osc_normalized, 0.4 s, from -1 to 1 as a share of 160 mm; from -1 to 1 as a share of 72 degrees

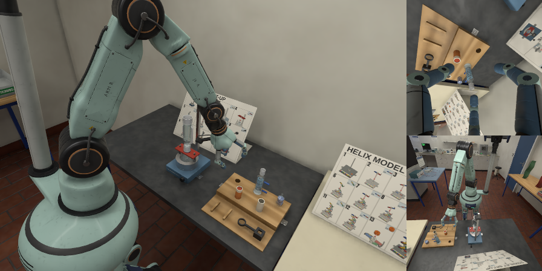R 427 -183 937, 36 -18 -92, 93 11 35, 84, tips 0 -50 147, 43 25 146, -43 25 147. Base. Camera -209 -571 1551, 63 52 -58, 67 -74 5

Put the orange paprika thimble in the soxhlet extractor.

[0.017, -0.329, -0.442, 0.073, 0.183, -0.013, -0.18, 0.000, 0.000, 0.000, 0.000, 0.000, 0.000, 0.000, 0.000, 0.000, 0.000, 0.000, 0.000]
